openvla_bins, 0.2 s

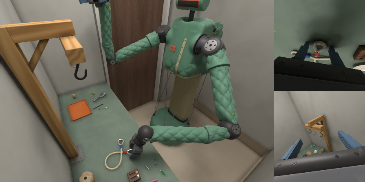R -270 -526 751, -19 66 -73, -98 -8 18, 110. L -35 386 822, -39 73 55, 3 61 -79, 60. Camera 823, 0 -79 -61

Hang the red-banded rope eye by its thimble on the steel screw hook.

128 128 128 128 128 128 255 128 128 128 128 128 128 138
